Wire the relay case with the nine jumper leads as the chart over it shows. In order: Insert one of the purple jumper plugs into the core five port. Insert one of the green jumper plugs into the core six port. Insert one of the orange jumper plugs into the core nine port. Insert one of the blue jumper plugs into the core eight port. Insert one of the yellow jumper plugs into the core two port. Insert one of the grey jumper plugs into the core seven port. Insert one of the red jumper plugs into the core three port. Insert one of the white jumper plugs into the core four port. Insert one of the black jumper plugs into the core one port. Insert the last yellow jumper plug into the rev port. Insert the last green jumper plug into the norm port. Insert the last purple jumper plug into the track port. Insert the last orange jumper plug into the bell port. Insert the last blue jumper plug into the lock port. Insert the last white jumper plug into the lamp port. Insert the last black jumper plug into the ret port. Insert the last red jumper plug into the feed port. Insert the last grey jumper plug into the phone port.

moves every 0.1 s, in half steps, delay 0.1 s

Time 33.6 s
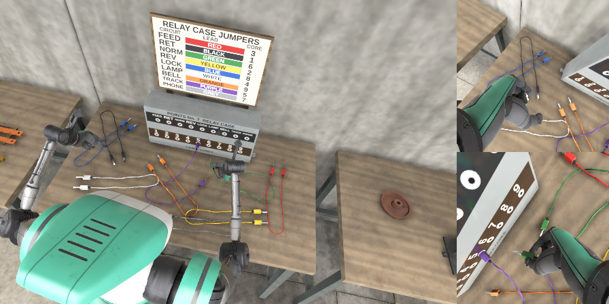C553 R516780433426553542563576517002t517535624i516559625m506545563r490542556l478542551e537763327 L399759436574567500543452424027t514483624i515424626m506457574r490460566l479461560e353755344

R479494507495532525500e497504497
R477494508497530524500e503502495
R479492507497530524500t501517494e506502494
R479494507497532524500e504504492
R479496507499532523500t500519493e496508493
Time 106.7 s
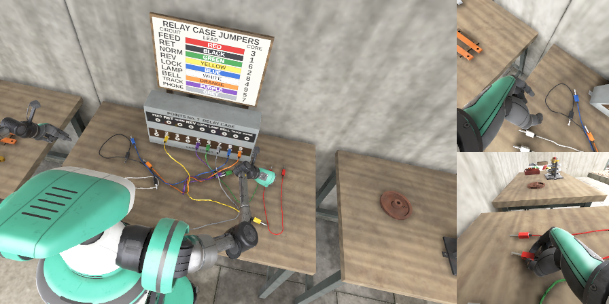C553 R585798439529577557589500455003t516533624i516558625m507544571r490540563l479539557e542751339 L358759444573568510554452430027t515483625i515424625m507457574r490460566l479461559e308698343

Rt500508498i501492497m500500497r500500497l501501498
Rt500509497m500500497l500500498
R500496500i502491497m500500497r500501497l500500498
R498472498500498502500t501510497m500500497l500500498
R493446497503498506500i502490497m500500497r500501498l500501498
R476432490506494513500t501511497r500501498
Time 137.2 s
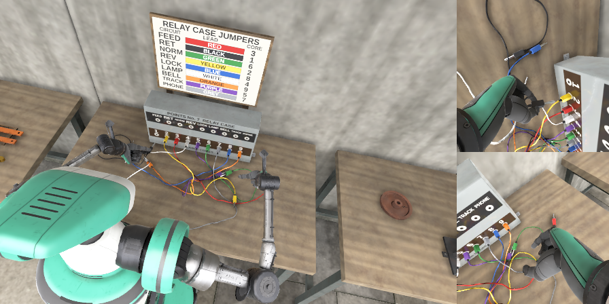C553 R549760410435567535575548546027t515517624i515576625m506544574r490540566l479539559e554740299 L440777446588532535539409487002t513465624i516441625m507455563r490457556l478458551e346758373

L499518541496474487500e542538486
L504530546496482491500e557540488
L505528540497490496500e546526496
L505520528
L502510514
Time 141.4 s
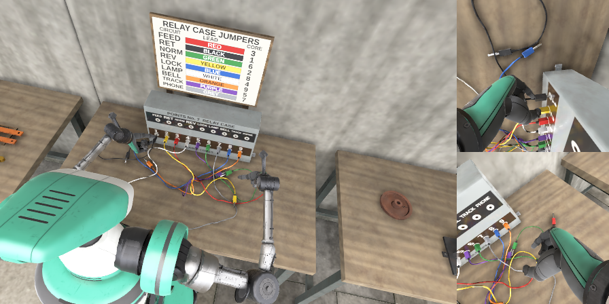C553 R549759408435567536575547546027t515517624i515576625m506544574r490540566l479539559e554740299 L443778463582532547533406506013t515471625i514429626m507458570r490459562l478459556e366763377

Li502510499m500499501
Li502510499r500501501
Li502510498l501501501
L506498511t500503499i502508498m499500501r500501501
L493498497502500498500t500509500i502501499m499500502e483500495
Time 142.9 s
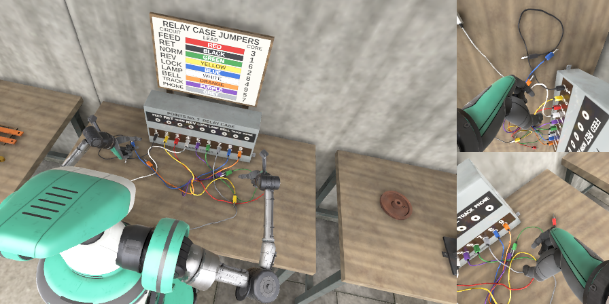C553 R549760410435567535575548546027t515517624i515576625m506544574r490540566l479539559e554740299 L432761440582531547532406506027t515482625i515424626m506456574r490460566l479461559e352766368

hold
hold
hold
hold
B501494494
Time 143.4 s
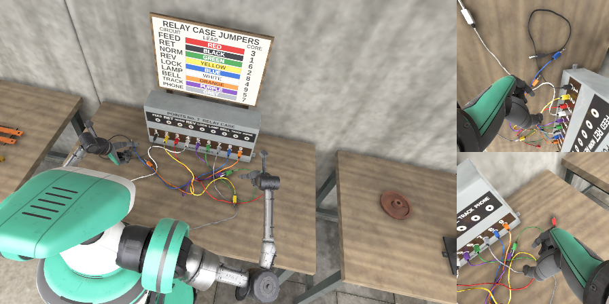C553 R549760410435567535575548546027t515517624i515576625m506544574r490540566l479539559e554740299 L431761435582531547532406506027t515482625i515424626m506456574r490460566l479461559e351768364

B503484484
L504498499500500502500 B506471473
B508460463
B509450454
B509443447
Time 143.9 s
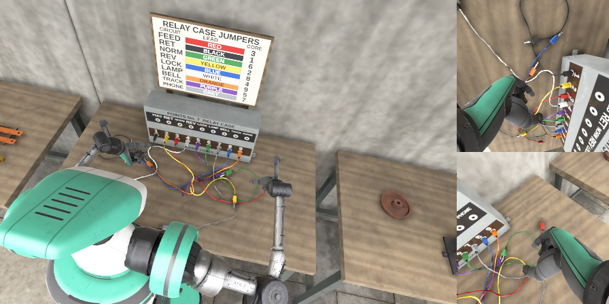C553 R565759402438568540578547541027t515517624i515576625m506544574r490540566l479539559e563740291 L448761435585531541533406504027t515482625i515424626m506456574r490460566l479461559e365768370

B509439443
B509437441
B509439442
B509443446
B508449452
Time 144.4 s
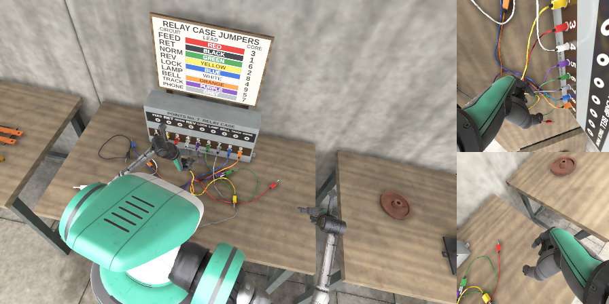C553 R612760371447567551584548524027t515517624i515576625m506544574r490540566l479539559e587740263 L505761427592532524533406497027t515482625i515424626m506456574r490460566l479461559e409768380

B508457460
B506468469
B504480480
hold
hold
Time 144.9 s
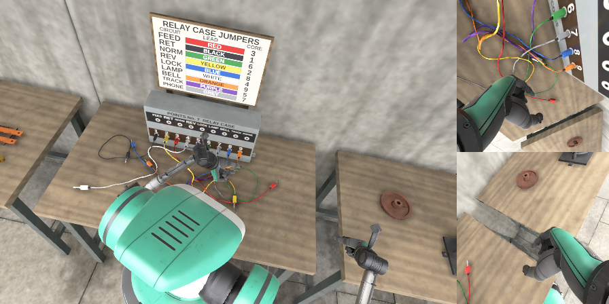C553 R640760346454567558587548513027t515517624i515576625m506544574r490540566l479539559e600740242 L540761415594532512533406493027t515482625i515424626m506456574r490460566l479461559e438768382

hold
hold
hold
hold
hold
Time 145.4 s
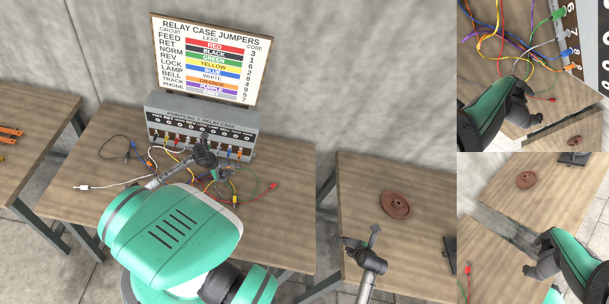C553 R638760346454567558587548513027t515517624i515576625m506544574r490540566l479539559e600740242 L539761416594532511533406493027t515482625i515424626m506456574r490460566l479461559e439768382

hold
hold
hold
L500500500500502500500
L501498502502510503500
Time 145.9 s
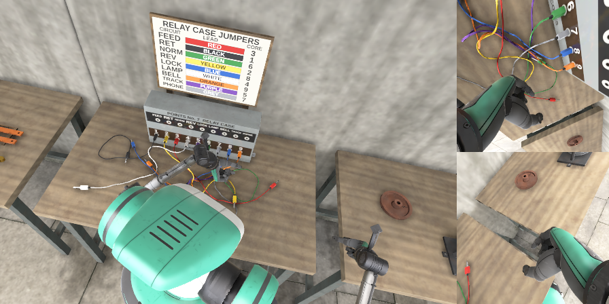C553 R639760346454567558587548513027t515517624i515576625m506544574r490540566l479539559e600740242 L539761416594532511533406493027t515482625i515424626m506456574r490460566l479461559e439768382

L499498503507520507500
L501498504509530511500
L502498506512534511500
L503498505512536511500
L502498503514538510500
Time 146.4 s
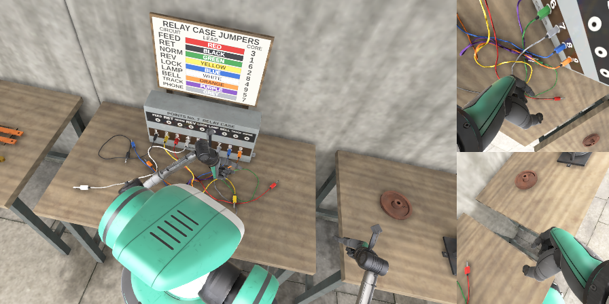C553 R639760346454567558587548513027t515517624i515576625m506544574r490540566l479539559e600740242 L540761416592538494536409478027t515482625i515424626m506456574r490460566l479461559e439763387

L501500502514538510500
L503502501515538509500
L502504499514536507500
L502506499514536507500
L502508496516536506500
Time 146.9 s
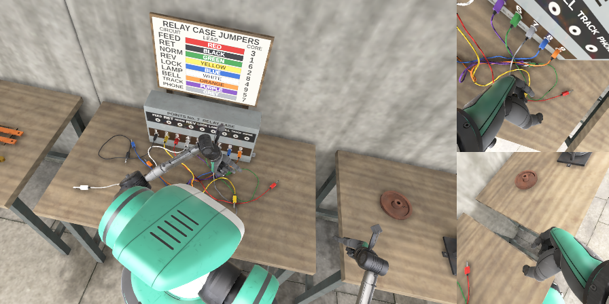C553 R639760346454567558587548513027t515517624i515576625m506544574r490540566l479539559e600740242 L540762415584547472533416458027t515482625i515424626m506456574r490460566l479461559e440760391

L504508495517536503500
L504512495517536503500
L501514494517538503500
L501512494517538501500
L503514493516536499500
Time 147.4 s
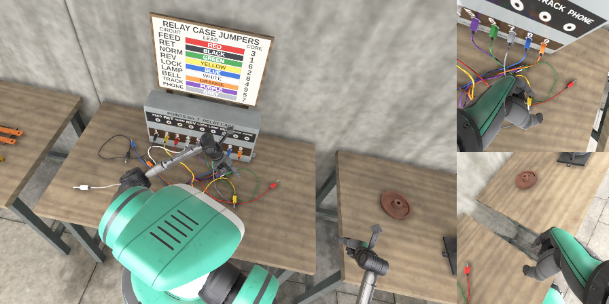C553 R639760346454567558587548513027t515517624i515576625m506544574r490540566l479539559e600740242 L540765414569555454519425437027t515482625i515424626m506456574r490460566l479461559e439757393

L502514492516536499500
L503514491516536499500
L503514491518536498500
L502514492517536496500
L502514492516536495500
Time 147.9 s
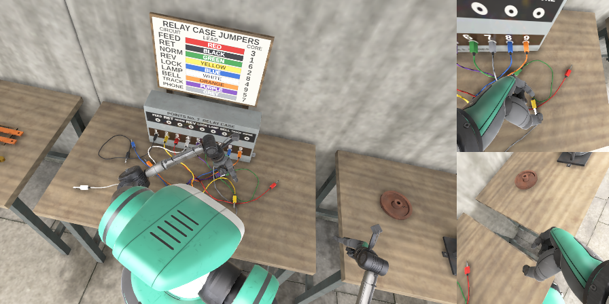C553 R639760346454567558587548513027t515517624i515576625m506544574r490540566l479539559e600740242 L540769411553563443495435424027t515482625i515424626m506456574r490460566l479461559e438756394

L502514492516536495500
L503514491516536492500
L503514491516536492500
L502514489515536490500
L501514490513536491500
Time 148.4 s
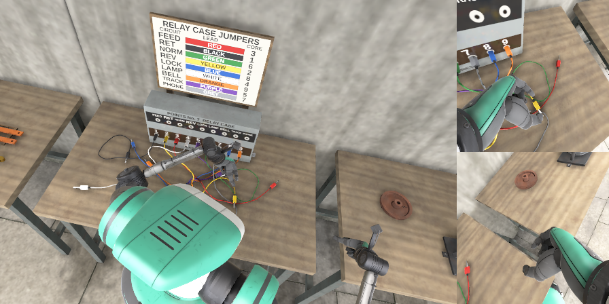C553 R639760346454567558587548513027t515517624i515576625m506544574r490540566l479539559e600740242 L540773409538569438466447422027t515482625i515424626m506456574r490460566l479461559e437756393

L501516490512538490500
L502514492511538488500
L502516489513536487500
L502514489512536485500
L501514490510536486500
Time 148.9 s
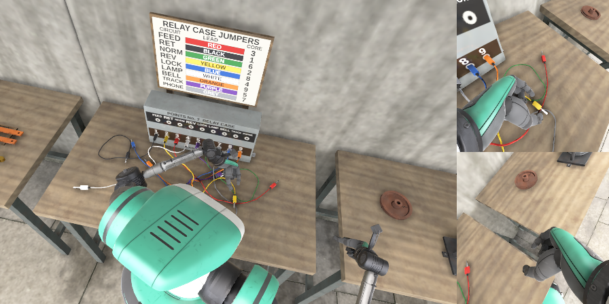C553 R639760346454567558587548513027t515517624i515576625m506544574r490540566l479539559e600740242 L540777406524573436438461432027t515482625i515424626m506456574r490460566l479461559e436756393

L502512492509536485500
L502512492509536485500
L502510492506536484500
L501508494506538484500
L502506496505538482500
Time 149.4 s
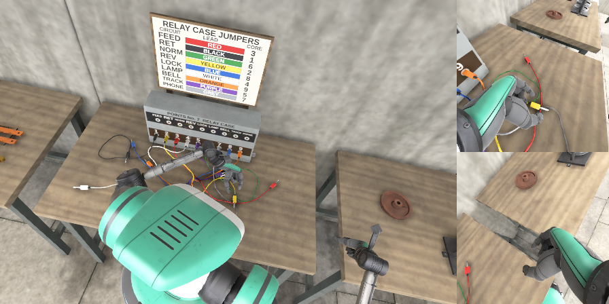C553 R639760346454567558587548513027t515517624i515576625m506544574r490540566l479539559e600740242 L540781404513576436415476453027t515482625i515424626m506456574r490460566l479461559e437758392

L502504496503536483500
L502502496503536483500
L502500499502536482500
L503502501501536483500
L502518499499532484500
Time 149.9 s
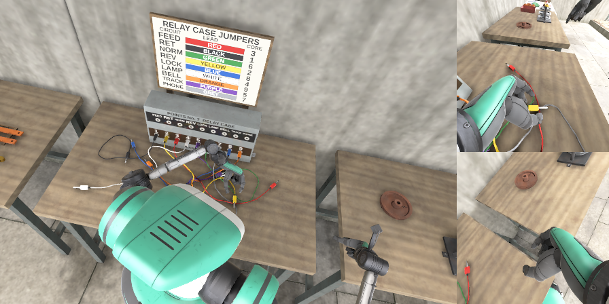C553 R639760346454567558587548513027t515517624i515576625m506544574r490540566l479539559e600740242 L540782403504577436402491483027t515482625i515424626m506456574r490460566l479461559e442758392

L502532499500526488500
L500536500500514493500
L500526500501506497500
L500516500
L500506500
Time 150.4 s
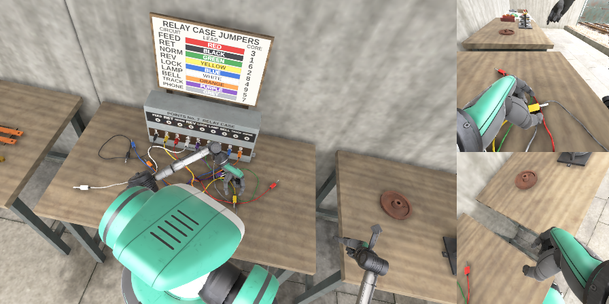C553 R639760346454567558587548513027t515517624i515576625m506544574r490540566l479539559e600740242 L541788403499577436400500501027t515482625i515424626m506456574r490460566l479461559e447760391

hold
hold
hold
L513522501500506500500t500493500i499507500
L524544504500510500500t500487500i500512500
L523554502498510501500t500487500i500513500
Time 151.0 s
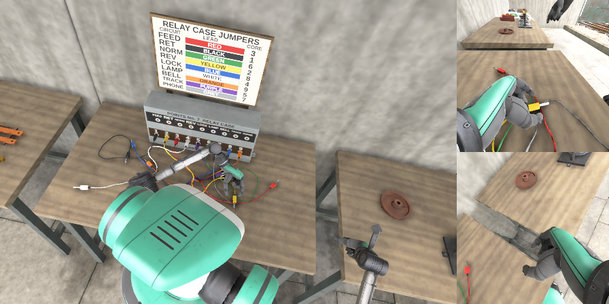C553 R639760346454567558587548513027t515517624i515576625m506544574r490540566l479539559e600740242 L541791403498577436400500503026t515481625i515425626m506456574r490460566l479461559e448760391

L513546501t500488500i500510500
L504528499t500496500i500507500
Lt500496500
Lt500495498i501507498
Lt501487496i502515495m500500497r500500497l500500498
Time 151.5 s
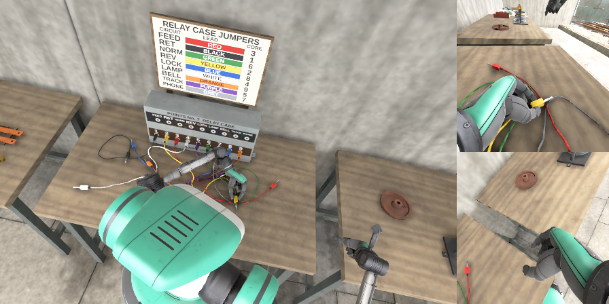C553 R639760346454567558587548513027t515517624i515576625m506544574r490540566l479539559e600740242 L545799403496576436400500507005t515468625i515439626m506456574r490460566l479461559e455761391

Lt501483494i503519493l501500497
Lt501486495i503517494m500500497r500500497
Lt501486496m500500497r500500497l501499497
Lt501487496m500500497r500500497
L494506499500500500500i502516495m500500497r500500497l500500498
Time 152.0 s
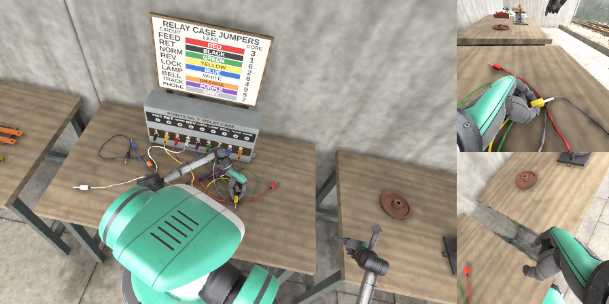C553 R639760346454567558587548513027t515517624i515576625m506544574r490540566l479539559e600740242 L545799404496576436400500507002t515466624i516441626m506456570r490460562l479460555e455761391

Lt501488496i501515495m500500497r500500497l500500498
Lt501489497i501514496m500500497l500500498
Lt501492498i501510497m500500497r500499497l500499498
L485504503t501494498i501509497m500500497r500499499
L475502502501500504500t501495499i501508498m500500499r499498500l500499500
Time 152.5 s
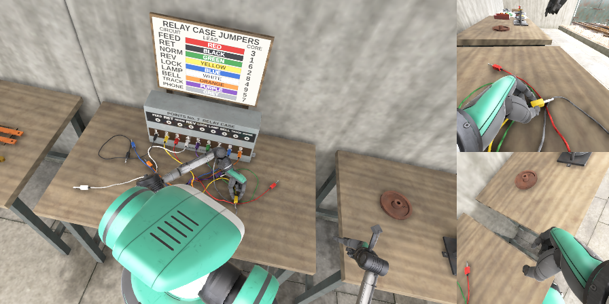C553 R639760346454567558587548513027t515517624i515576625m506544574r490540566l479539559e600740242 L545799403496576436400501507003t515466624i516441626m506456566r490460558l479460553e455761391

L469502501t501496499i501507498m500500501r499499501l500500501
L471500500m500500503r500500502l500501502
L478502500t501496499i501506498m500501504r500501503l500501503
Lt501497499
Lm500500503r500500503l501500502
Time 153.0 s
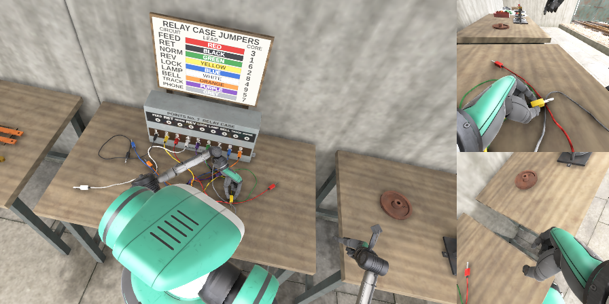C553 R639760346454567558587548513027t515517624i515576625m506544574r490540566l479539559e600740242 L539799404495577436400500507003t515467624i516440626m506456567r490459560l478460554e450761390

Lm500500502l501500502
Lt501495499i501507498
Lt500497500i500504499m500500501r500500501
L498504501t500501500i499499499m500500502r500500502l500500502
L500504500t500503500i499496499m500500502
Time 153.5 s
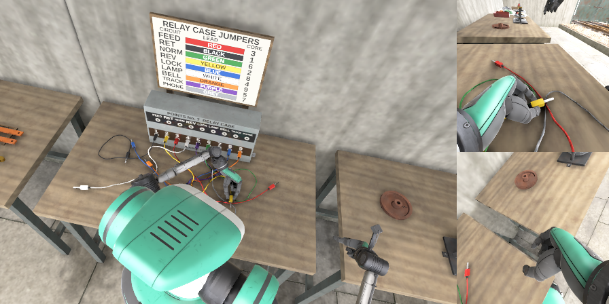C553 R639760346454567558587548513027t515517624i515576625m506544574r490540566l479539559e600740242 L539799404495576436400500507004t515467624i516440626m506457571r490459563l479460557e450761390

Lm500500502r500500502
L501504502t500502500i499495500m500500502l500501501
L501506502r500501501
Li499495501r500501501
Li498494501
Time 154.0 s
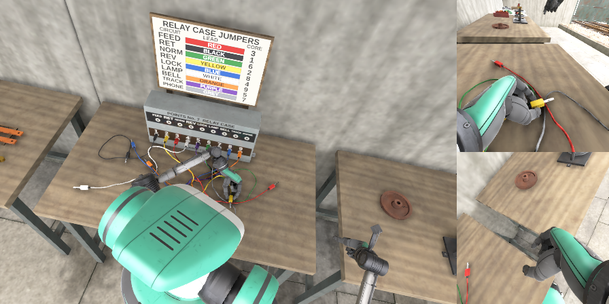C553 R639760346454567558587548513027t515517624i515576625m506544574r490540566l479539559e600740242 L539799404495576436400500507007t515470625i516439624m507456574r490459565l478461559e450761390

hold
Li498493502
Li498492502
Lt500497500i499496502
Lt500495500i500501501
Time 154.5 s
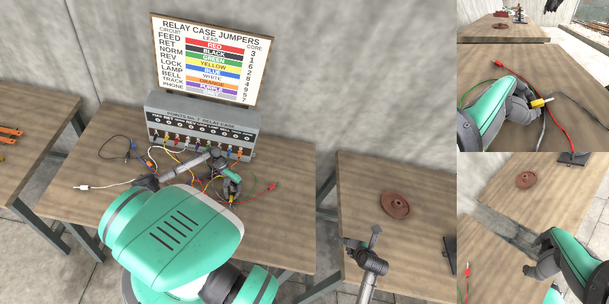C553 R639760346454567558587548513027t515517624i515576625m506544574r490540566l479539559e600740242 L539799404495576436400500507007t515470625i516439625m507456574r490460566l478461559e450761390

Lt500495500i500502501
Lt500494498i500503499
Lt501485495i501511496m500500497r500500498l501499498
Lt502478493i503518493r500500497
Lt502478493i503519493m500500497l501499497
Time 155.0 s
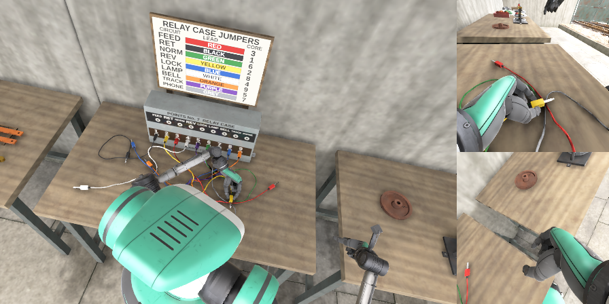C553 R639760346454567558587548513027t515517624i515576625m506544574r490540566l479539559e600740242 L539799404495576436400500507003t515467624i516441625m507456574r490460566l479461559e450761390

Lm500500497r500500497
Lm500500497r500500497l500500498
Lt501481493i501518493m500500497r500500497l500500498
Lt501483494i501516494m500500497r500500497l500500498
L497500499t502481493i502518493m500500497r500500497l500499498
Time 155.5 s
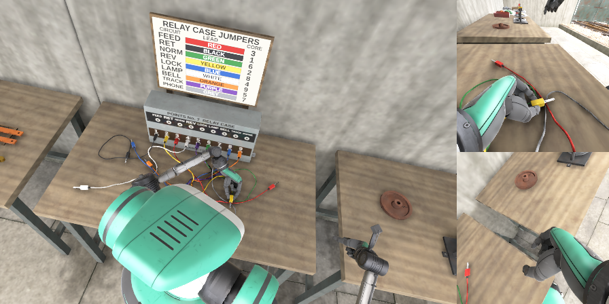C553 R639760346454567558587548513027t515517624i515576625m506544574r490540566l479539559e600740242 L539799404495576436400500507001t515465624i517441625m507456568r490460561l479460555e450761390

L498476501501498502500t503471487i505527487m500500497r500499498l500499498
L499450503502494503500t505467484i507532484m500500497r500499498l500499498
L502436506502484506500t505469486i506529486l500499498e475482514
L500442507500472512500t504478491i504522491m500499498r500499498
L501454509500464514500t503484495i503515495m500499498l500499498
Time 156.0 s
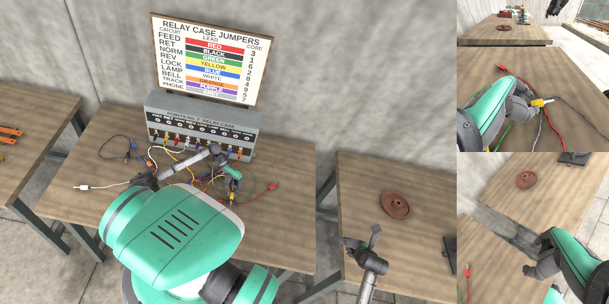C553 R639760346454567558587548513027t515517624i515576625m506544574r490540566l479539559e600740242 L539791404497577436400497502001t514464624i516441625m507456564r490459558l478459552e447760392

L502466511499462517500r499499499
L502470513498462516500t503481493i503519493r499499499
L502470513497462517500t503484494i502516494r499498499
L502470511495462515500
L502470511495462515500l500500501
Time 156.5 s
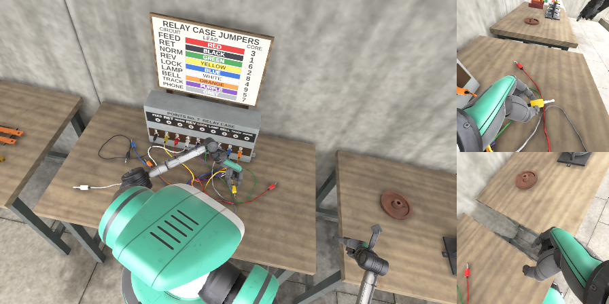C553 R639760346454567558587548513027t515517624i515576625m506544574r490540566l479539559e600740242 L540781408508576436407482467002t513465624i516440625m507455562r490457556l478458550e440756394

L501472509495462515500
L500472512494462516500
L502470511493462514500
L502470511492462513500
L502470511490462511500
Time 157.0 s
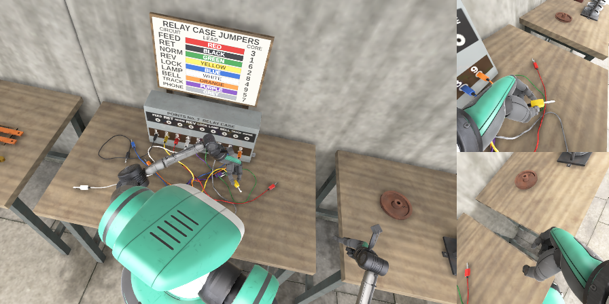C553 R639760346454567558587548513027t515517624i515576625m506544574r490540566l479539559e600740242 L541774410518575436424470443002t513465624i516441625m507455562r490457556l478458551e438754395

L500470512489462512500
L500470512489462512500
L499472510488462510500
L501472509488462510500
L501472509487464509500
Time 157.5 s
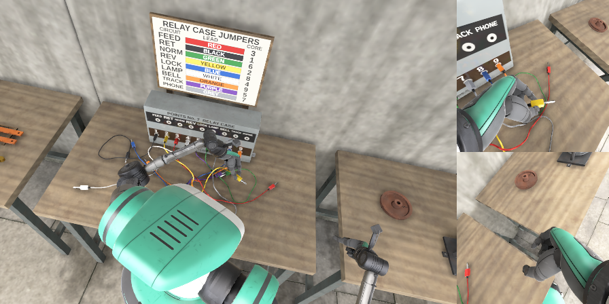C553 R639760346454567558587548513027t515517624i515576625m506544574r490540566l479539559e600740242 L542767413532571438450457425002t513465624i516441625m507455562r490457556l478458551e438752397

L499470510487464509500
L498472511487462506500
L493474512486462504500
L489478512484462505500t505484495
L483480511484462505500
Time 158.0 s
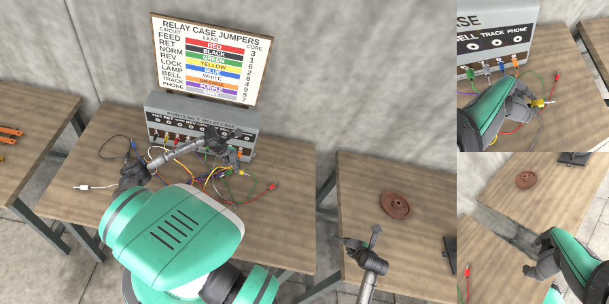C553 R639760346454567558587548513027t515517624i515576625m506544574r490540566l479539559e600740242 L542760416548566443480445419002t513465624i516441625m507455562r490457556l478458551e440750398

L480482513485462503500
L474484515484462501500
L468486514484464501500
L464490514486464500500
L460492516486462500500
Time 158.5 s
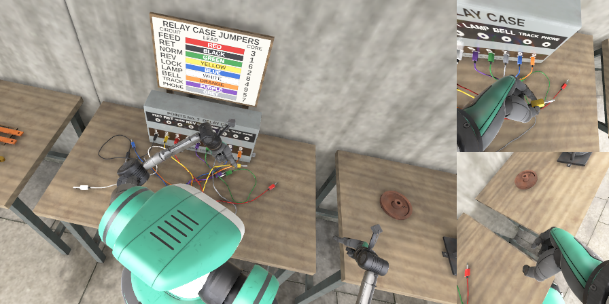C553 R639760346454567558587548513027t515517624i515576625m506544574r490540566l479539559e600740242 L537755420564560453508433426002t515465624i516441625m507455562r490457556l478458551e437750398

L454494518484462498500
L449496517486462497500
L444500517485462495500e447498482
L443500518487464494500
L441500519487464494500
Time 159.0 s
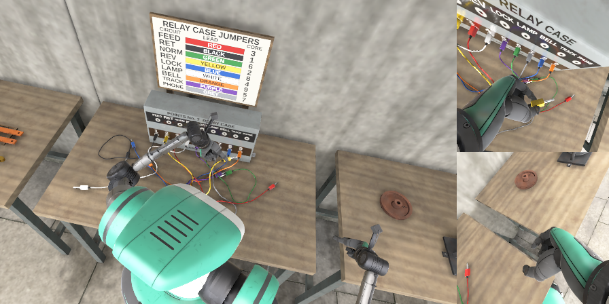C553 R639760346454567558587548513027t515517624i515576625m506544574r490540566l479539559e600740242 L526753425579554470529424442002t515465624i516441625m507455562r490457556l478458551e427750394

L441502519487462494500
L443504518487462492500t502483494
L442502517489462490500
L440502518489464490500
L442502517489464490500
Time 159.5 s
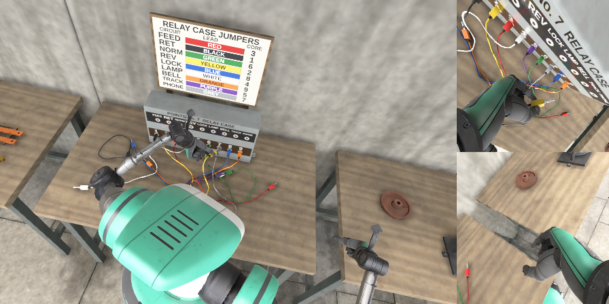C553 R639760346454567558587548513027t515517624i515576625m506544574r490540566l479539559e600740242 L511754431589546492540416463002t515465624i516441625m507455562r490457556l478458551e414750387

L443502518489462490500
L443502518491462489500
L443502518491462487500
L444504517491462487500t503482493i502517493
L445504519492462488500t503484494i502516494
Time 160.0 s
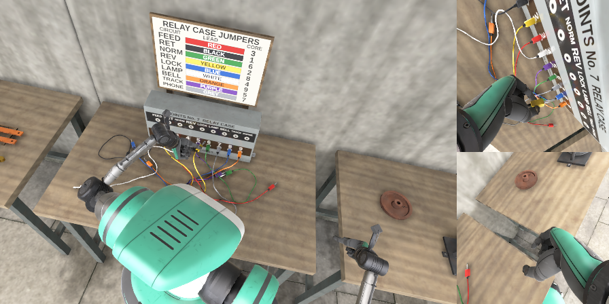C553 R639760346454567558587548513027t515517624i515576625m506544574r490540566l479539559e600740242 L496754436591537519540410484002t514465624i516441625m507455562r490457556l478458551e406754376

L448504522494464487500
L461506535497470488500
L473510546497476492500
L488510544498486497500
L499508532499494498500
